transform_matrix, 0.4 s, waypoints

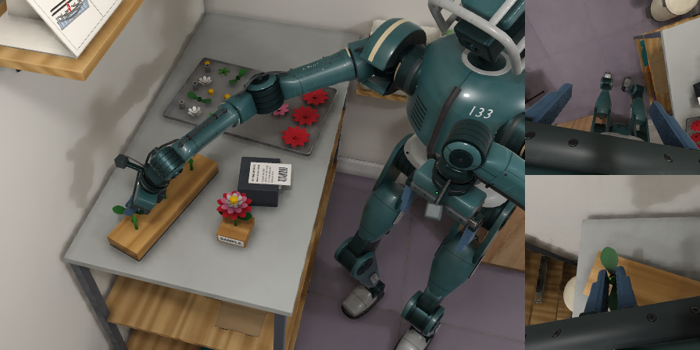R 691 -468 128, 40 -40 -83, -70 -71 1, 12. L 390 147 400, 0 0 -100, 0 -100 0, 110. Base. Camera 997 346 1197, -44 -47 -76, -73 68 0
right matrix: 0.593 -0.701 0.396 0.691 -0.577 -0.713 -0.399 -0.468 0.563 0.008 -0.827 0.128; gripper: 0.012
left matrix: 1.000 0.001 0.001 0.390 0.001 -1.000 -0.001 0.147 0.001 0.001 -1.000 0.400; gripper: 0.110
base: 0.000 0.000 0.000

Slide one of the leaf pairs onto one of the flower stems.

right matrix: 0.592 -0.701 0.397 0.691 -0.577 -0.713 -0.399 -0.468 0.563 0.007 -0.826 0.121; gripper: 0.000
